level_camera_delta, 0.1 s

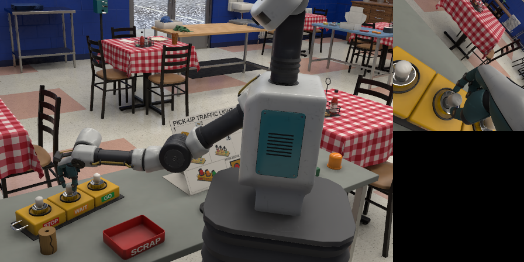R -413 755 1346, 0 100 0, -76 0 65, 16, tips 10 25 125, 21 68 126, 7 45 70, -10 42 62, -21 41 56. Base. Camera 854, 2 37 93, 100 -4 0

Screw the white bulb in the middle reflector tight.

R500500501500500500489t489508500i511492500m500500499r500500500l500500500 B500500500
